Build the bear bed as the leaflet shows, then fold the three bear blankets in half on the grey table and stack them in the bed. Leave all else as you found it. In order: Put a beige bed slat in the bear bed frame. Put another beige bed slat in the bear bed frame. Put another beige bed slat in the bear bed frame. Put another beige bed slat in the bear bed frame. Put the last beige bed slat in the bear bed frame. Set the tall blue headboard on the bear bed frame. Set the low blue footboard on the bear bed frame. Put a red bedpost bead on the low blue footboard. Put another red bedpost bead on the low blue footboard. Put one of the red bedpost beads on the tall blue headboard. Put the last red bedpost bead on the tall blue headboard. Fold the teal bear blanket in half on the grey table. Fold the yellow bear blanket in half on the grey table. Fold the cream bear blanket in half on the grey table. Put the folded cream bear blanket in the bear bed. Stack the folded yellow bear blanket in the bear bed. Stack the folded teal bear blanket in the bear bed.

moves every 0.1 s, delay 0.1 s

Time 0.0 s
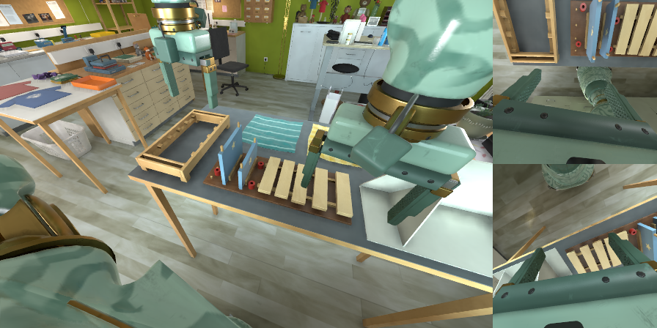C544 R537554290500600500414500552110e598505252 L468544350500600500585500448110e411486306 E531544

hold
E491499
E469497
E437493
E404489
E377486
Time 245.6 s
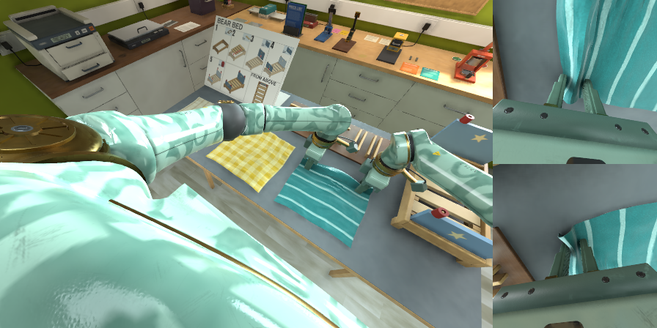C556 R596634319500600499439499421020e603559251 L559635341500600500439500421029e488571332 E537556

L499504498500500501497
R502503501501500500497
L499503498499500501497
R502503501500500499497 L499503499
L499504499499500501497
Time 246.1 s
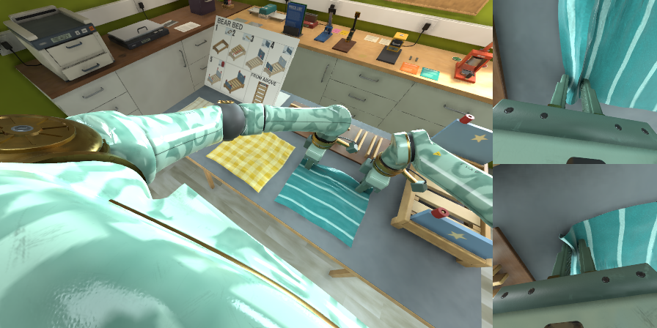C556 R597634319499600500439500421015e603559250 L559635341500600500439501421022e487571332 E537556

R502503501501500499497
L499503499499500500497
R502503501500500499497
L499504499499501501497
R502503501501500500497
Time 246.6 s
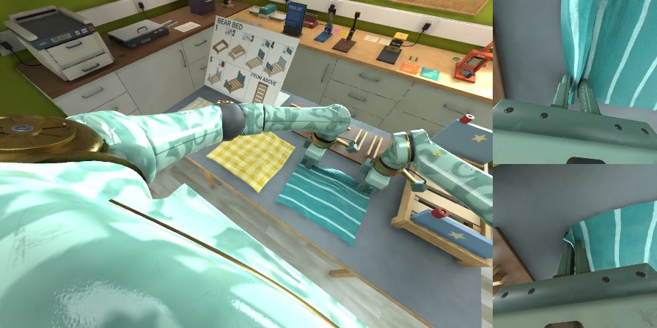C556 R597634319500600499439499421004e603559251 L559635341501600500439500421015e487571332 E537556

L499504499500500501497
hold
L499503499499500501497
R502503501500500499500
R502503501500500499508 L499504499499500500497
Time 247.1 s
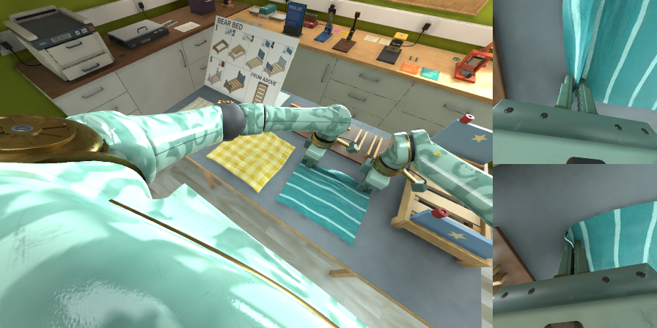C556 R597634319499600500439500421003e603559250 L559635341500600500439500421010e488571332 E537556

hold
L499504499500500501497
hold
hold
hold
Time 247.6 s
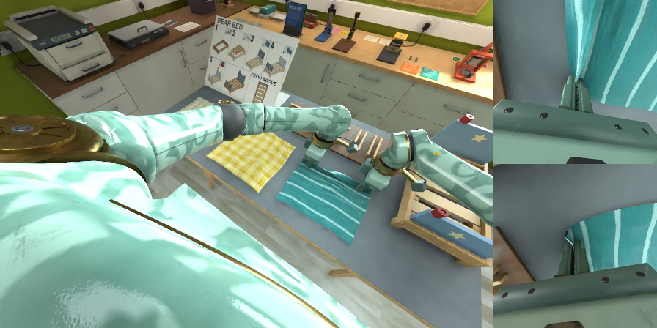C556 R597634319500600500439500421003e603559251 L559635341500600500439500421002e487571332 E537556

hold
R501501500501501499504 L499502499499500501504
R501498500 L498499498
R499493498 L497495497
R497487496 L497489496499501500500
R495483494 L496485495
R494483492 L495484494500500500500
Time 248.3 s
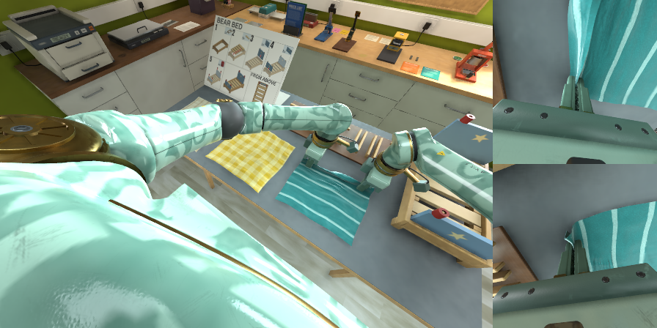C556 R596632318501600501438501421003e605557249 L558633340500600499438499421002e486571332 E537556

R494483491 L495484494
R494483491 L495485493
R493484491 L494486492
R492486490 L493487492
R491488489 L493489492
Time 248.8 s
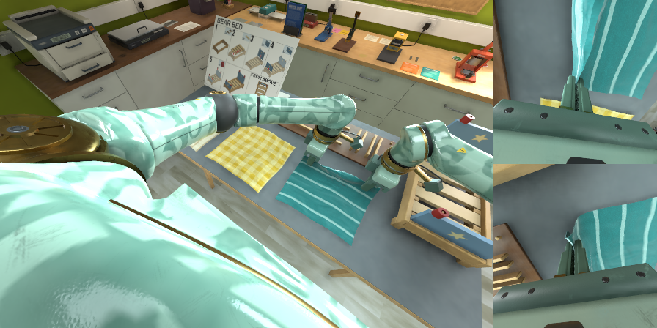C556 R593622314501600501438501421003e610552245 L556624336500600499438499421002e482568336 E537556

R491489489 L493490491
R492491489 L493491490
R491493488 L492493490
R490495488 L492495490
R490496488 L492497490
